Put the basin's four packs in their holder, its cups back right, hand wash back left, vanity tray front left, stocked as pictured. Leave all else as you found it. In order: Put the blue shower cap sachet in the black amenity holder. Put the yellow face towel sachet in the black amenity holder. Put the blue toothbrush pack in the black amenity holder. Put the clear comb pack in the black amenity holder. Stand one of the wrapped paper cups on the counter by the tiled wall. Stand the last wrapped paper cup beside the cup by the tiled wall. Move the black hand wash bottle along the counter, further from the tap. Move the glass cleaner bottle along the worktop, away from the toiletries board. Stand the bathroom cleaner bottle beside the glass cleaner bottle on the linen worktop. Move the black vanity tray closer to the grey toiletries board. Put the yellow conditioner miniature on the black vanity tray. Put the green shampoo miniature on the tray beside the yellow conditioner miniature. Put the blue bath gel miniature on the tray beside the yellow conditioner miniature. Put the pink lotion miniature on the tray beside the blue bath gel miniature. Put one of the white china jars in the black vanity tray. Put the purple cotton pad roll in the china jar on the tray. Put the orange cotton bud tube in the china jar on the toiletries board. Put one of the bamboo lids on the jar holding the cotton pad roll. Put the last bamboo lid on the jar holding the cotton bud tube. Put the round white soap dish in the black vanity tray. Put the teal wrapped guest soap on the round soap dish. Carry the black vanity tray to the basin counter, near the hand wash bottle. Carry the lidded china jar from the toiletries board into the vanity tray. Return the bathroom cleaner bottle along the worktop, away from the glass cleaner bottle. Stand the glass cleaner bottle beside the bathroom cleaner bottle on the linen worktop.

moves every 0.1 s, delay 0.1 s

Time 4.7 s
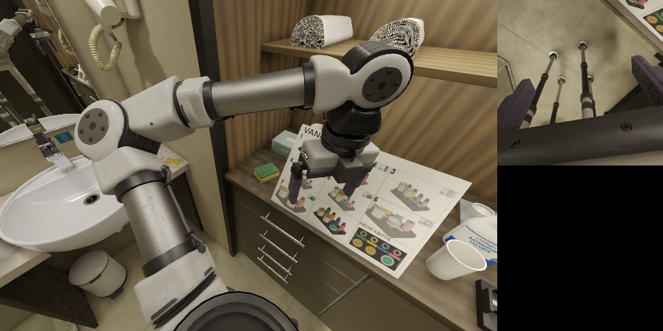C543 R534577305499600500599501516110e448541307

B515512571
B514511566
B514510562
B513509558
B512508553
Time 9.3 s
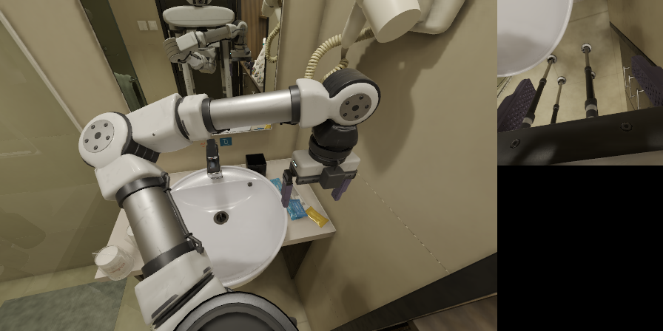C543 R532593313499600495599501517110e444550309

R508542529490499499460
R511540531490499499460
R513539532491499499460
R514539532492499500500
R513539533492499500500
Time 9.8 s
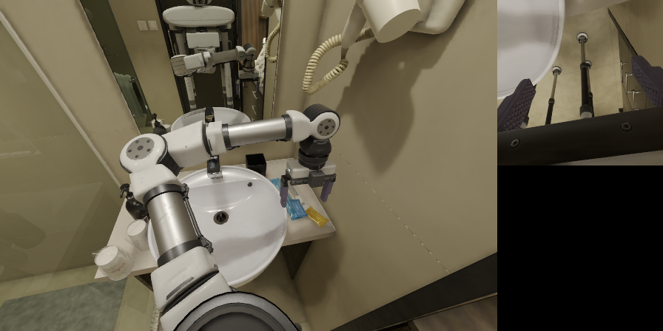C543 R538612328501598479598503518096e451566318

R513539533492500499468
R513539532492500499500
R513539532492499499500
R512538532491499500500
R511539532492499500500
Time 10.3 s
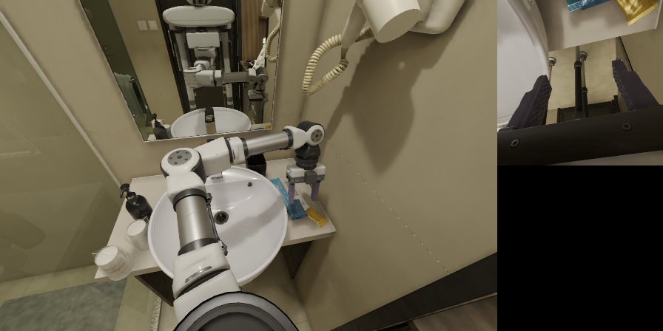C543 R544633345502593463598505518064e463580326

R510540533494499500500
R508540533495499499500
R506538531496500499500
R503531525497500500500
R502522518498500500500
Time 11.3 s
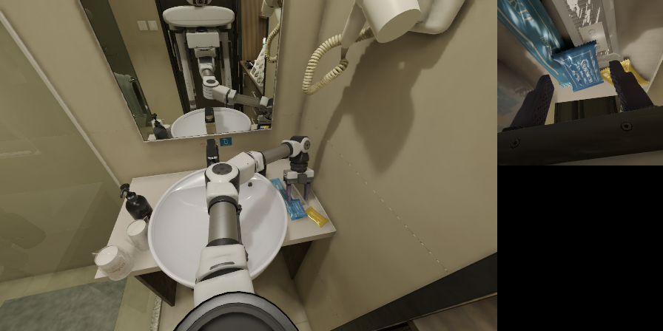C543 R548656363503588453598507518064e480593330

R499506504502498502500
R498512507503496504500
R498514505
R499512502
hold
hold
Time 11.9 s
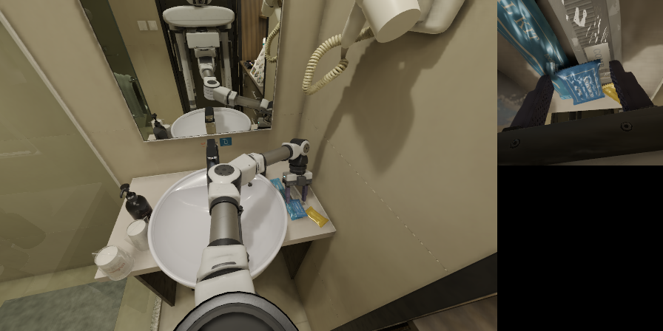C543 R547661365502589455597509522064e482594330

R500503500500500501460
R500503500500500501460
R500503500500500501460
hold
R500504500500500500460
R500504500500500499490
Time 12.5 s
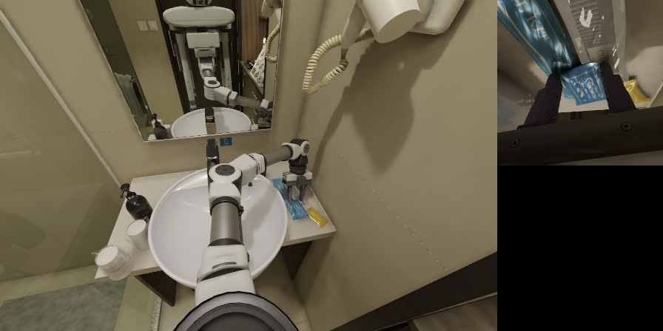C543 R547660365501589455597510522030e482594330

R501505500501500499490
R501505499500500500494
R501505499500500500494
R501505499500500500494
R499504499500500500490
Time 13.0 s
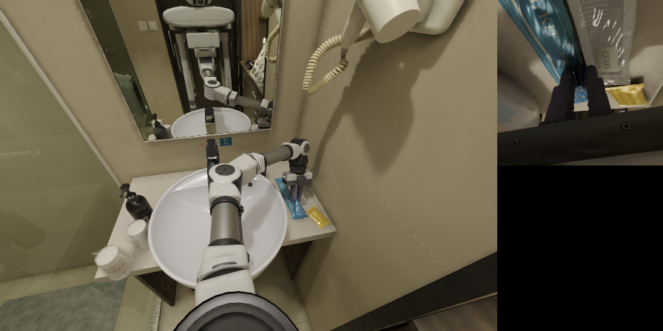C543 R547660365501589455597510522024e482594330

R500505500500500499491
R501506500500500499495
hold
hold
hold
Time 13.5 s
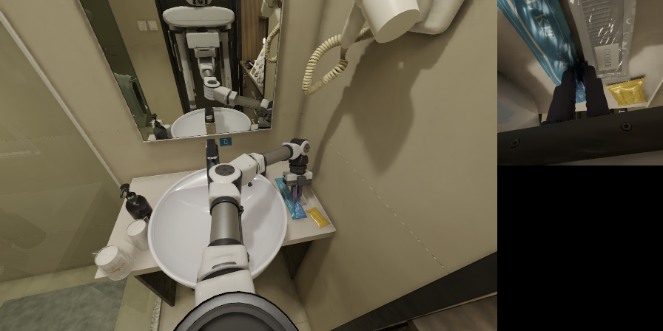C543 R547660365501589455597510522009e482594330

hold
hold
hold
hold
R499495500502500500500
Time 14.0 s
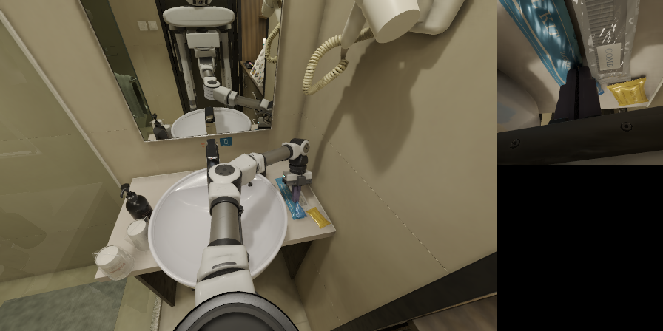C543 R547660365501589455597510522002e482594330

R497484502504500501500
R494474506510501501500
R491470510516501501500
R489469512519502502500
R489469513519502502500
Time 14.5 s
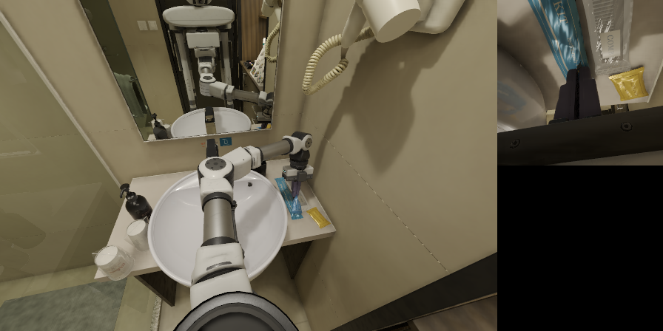C543 R543648368498597475597508522002e473584329

R489469513519502502500
R489469512520502502500
R489469512520502502500
R488469513519502502500
R487471514519502502500
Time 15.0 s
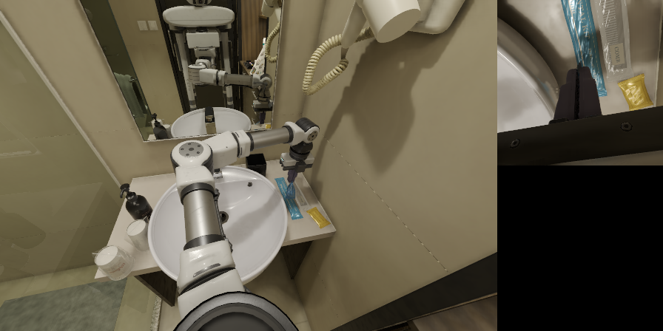C543 R538633374494600507598505521002e463569325

R487474515520502502500
R485477517520502502500
R481479520519502502500
R472482528518502502500
R463485536517502501500
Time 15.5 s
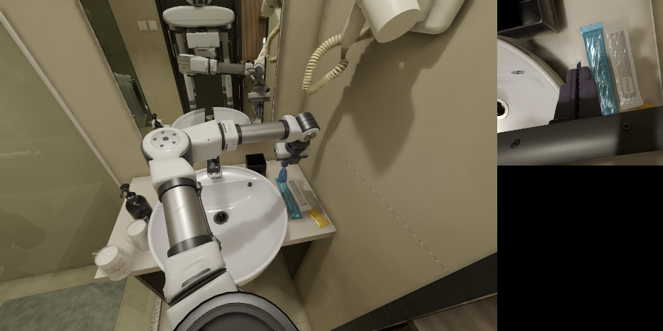C543 R527620385490589544598502518002e453560318

R458492540516502501500
R458498541515501502500
R462501541516501502500
R468500540515502502500
R480498534510501501500
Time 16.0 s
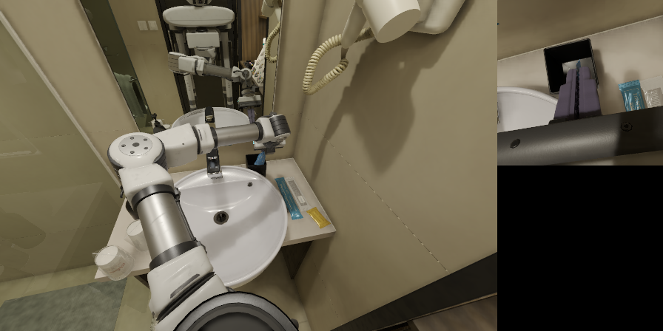C543 R508618404489575565599500516002e443561312

R493496526
R500497515
hold
hold
hold
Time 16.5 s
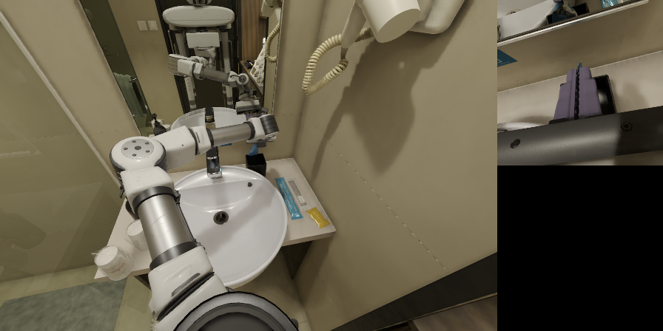C543 R505617414489571570599500516002e444562314

hold
hold
hold
hold
hold
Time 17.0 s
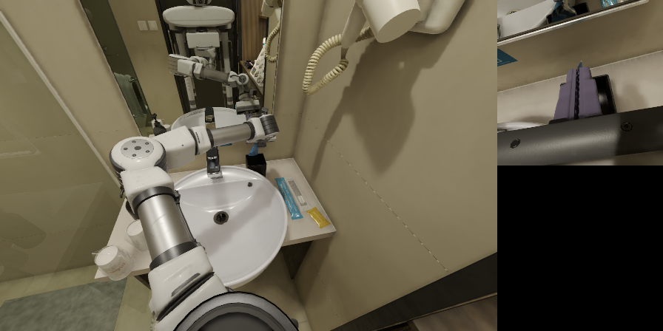C543 R505617413489571570599500516002e444562314

hold
hold
hold
hold
hold
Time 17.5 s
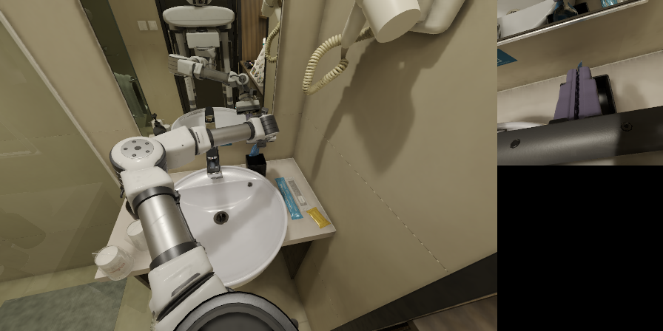C543 R505617413489571570599500516002e444562314

hold
R506509501
R512518502
R510530501
R504536501
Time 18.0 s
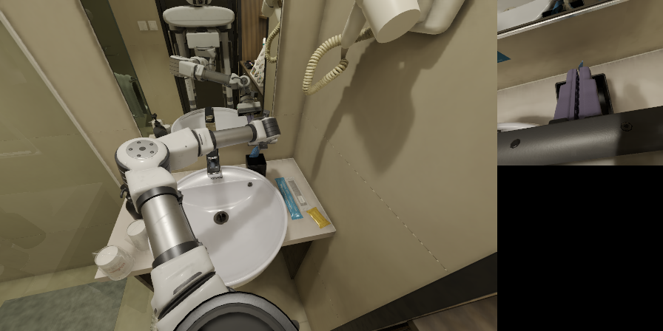C543 R508623414489571570599500516002e447566316

R500535500
R500526500
R500514500
hold
hold
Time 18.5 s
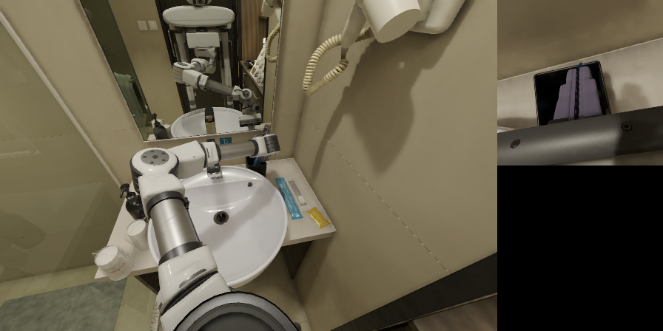C543 R508635414489571570599500516002e447572317

hold
hold
hold
hold
hold
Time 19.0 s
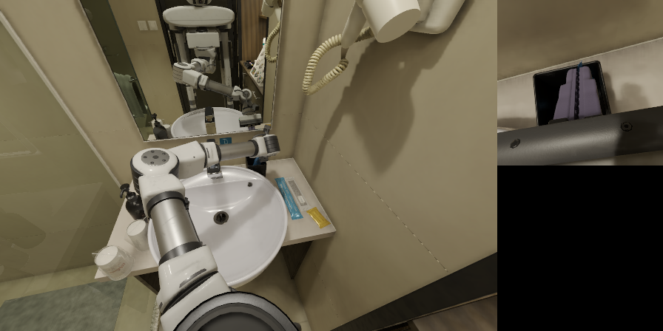C543 R508635414489571570599500516002e447572317

hold
hold
hold
hold
hold
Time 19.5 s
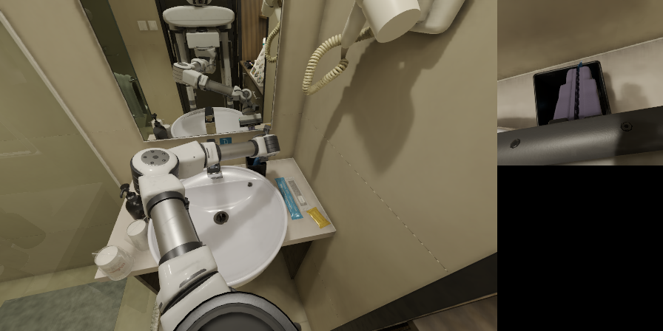C543 R508635414489571570599500516002e447572317

hold
R500501500500501500540
R500501500500501500540
R500500500500500500540
R500499500500500500540
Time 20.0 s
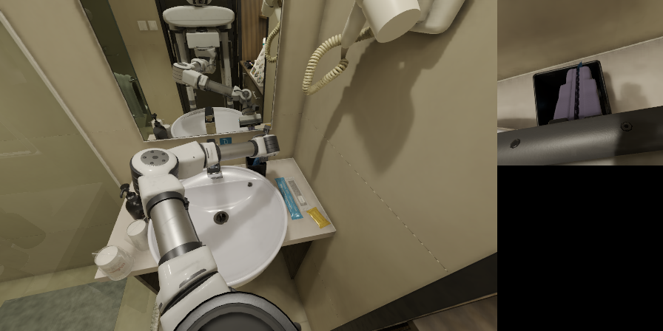C543 R508635414489571570599500515019e447572317

R500500500500500500540
R500500500500500500531
hold
hold
R500498498
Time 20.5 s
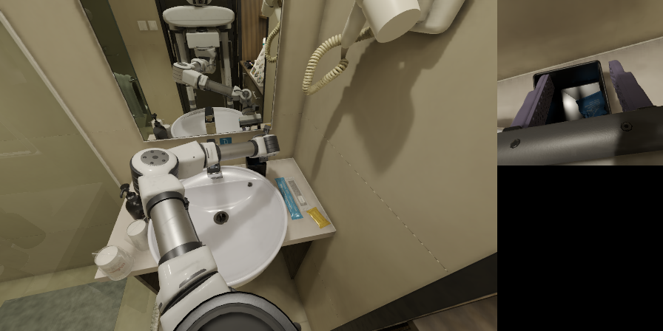C543 R508635414489571570599500515064e447572317

R501493494498499499500
R503491488495498498500
R505496477490496496500
R508503467486495494500e497499498
R512505462484494494500e498502499
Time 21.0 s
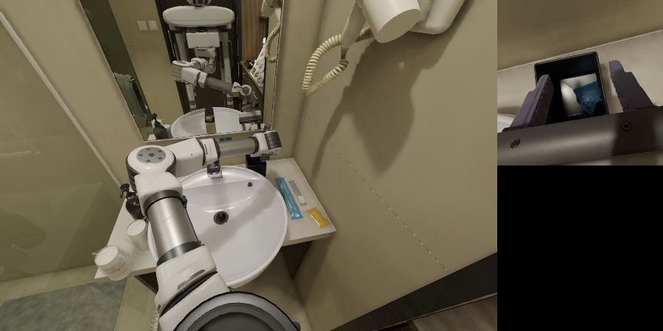C543 R510633405490580560598497521064e446569316

R516504463483494493500e501502501
R520502466483494493500
R524499469484494493500
R530497471484494494500
R533497472483494494503
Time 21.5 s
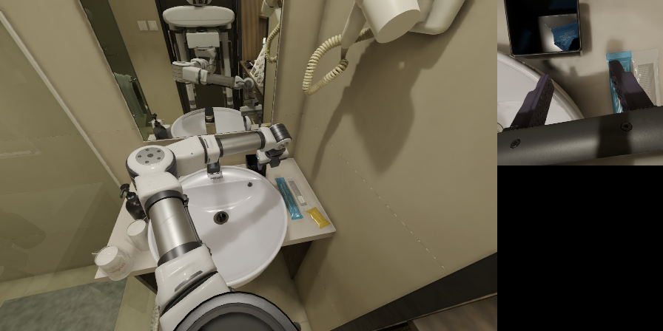C543 R522633387496594533594492533064e449570318

R535500472483494493500
R534504472484494493500
R533510472484494493500
R532515473484494493503
R531520474483494494500
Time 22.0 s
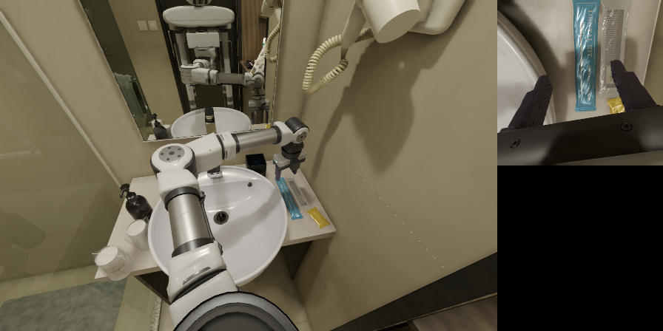C543 R540637373506600505589492545067e459576324

R529524475484494494500
R528528475484494493500
R527530474484494493500
R527530474484494493500
R525528477485494494500
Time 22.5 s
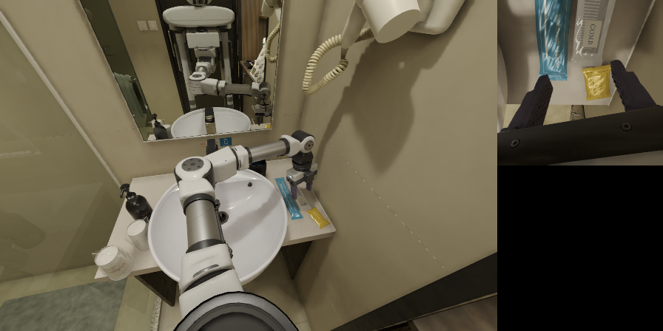C543 R555651359519595477583497556067e467590327

R520522482489496495500
R513515488493497496500
R506507494496498498500
hold
hold
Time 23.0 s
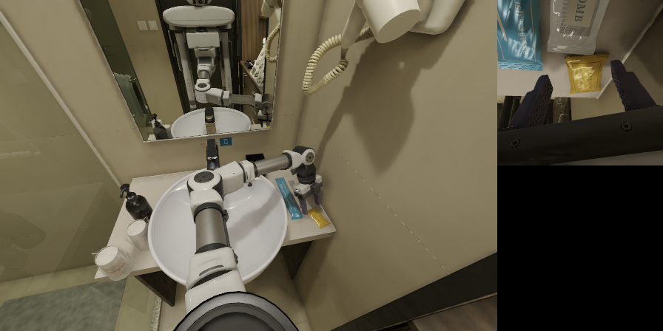C543 R561658354526591466579500561067e470597327

R503502500496502496500
R506506499491503493500
R507509499490504493500
R506510499492503495500
R503511499495501497500
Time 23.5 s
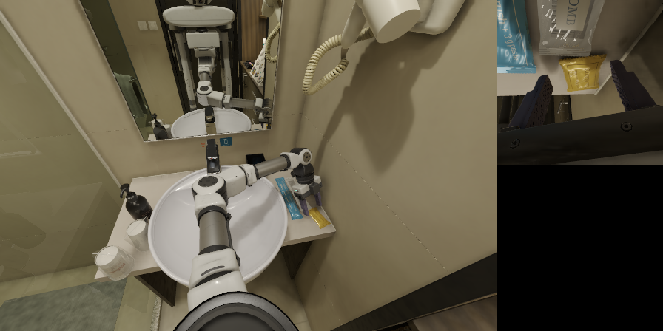C543 R563660354531584456582500557067e473603326

R501511500
R500508500
R500506500501500500460
R500506500501500500460
R500506500501500500460
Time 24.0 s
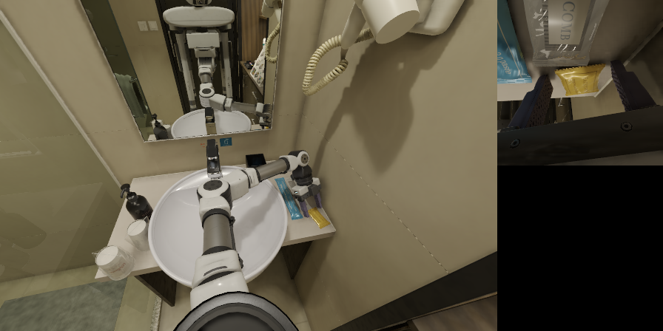C543 R564663354533582452582500557067e474605326

hold
R500506500501500500460
R501506501501500500460
R502506501501500500490
R502506500501500500490
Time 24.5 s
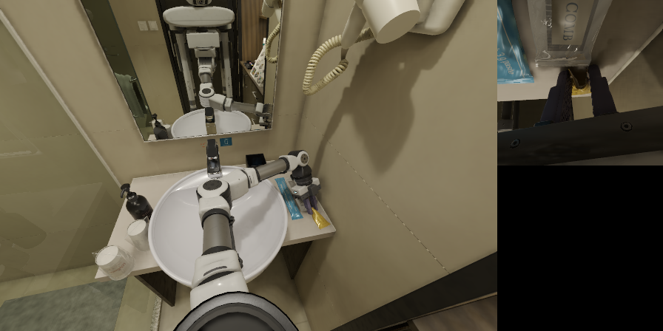C543 R563663354532582452582500557012e474605326

R502506500501500500494
R503506501501500499494
R503506500500500499492
R503506500501499500495
hold
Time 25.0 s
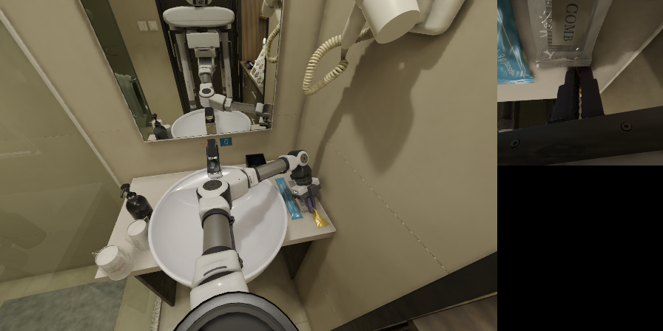C543 R563662354532582453582500557007e474605326

hold
R502506499500500499500
hold
hold
hold
hold
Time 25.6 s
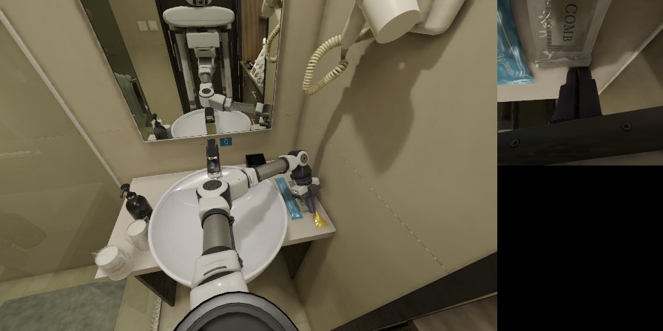C543 R563662354533582453582500557002e474605326

R498496503502500501500
R493487508505501502500
R480480520511503503500
R468480530515505505500
R462480535518505506500
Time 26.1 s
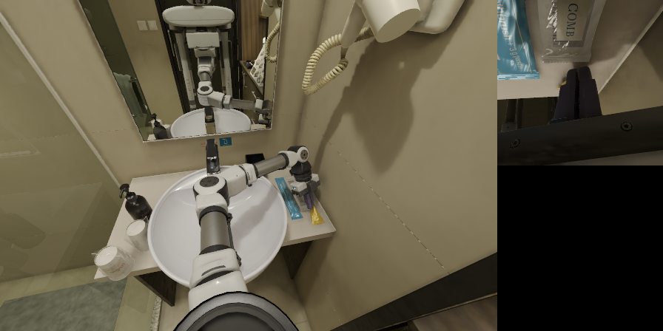C543 R555656361527589463585496553002e470598327

R463478535518505506500
R465473533518505507500
R467469531519505507500
R470466528519506506500
R472464526518506506500
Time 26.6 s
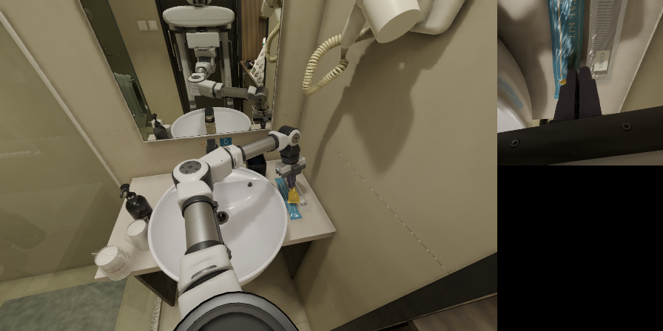C543 R539643376515598490589491544002e460582325

R474462524518505506500
R475462524518505507500
R475465525519505507500
R474471526519505506500
R471477530518506506500
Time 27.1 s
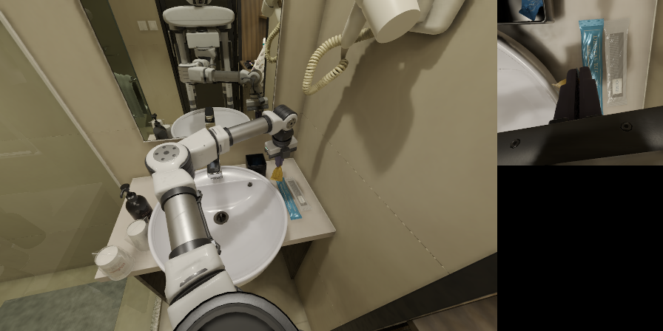C543 R525624389503597522594490532002e452568320

R467481535518506506500
R466488539518505506500e485498490
R467494538518505506500e485504491
R473498531515504505500
R481499522511503504500
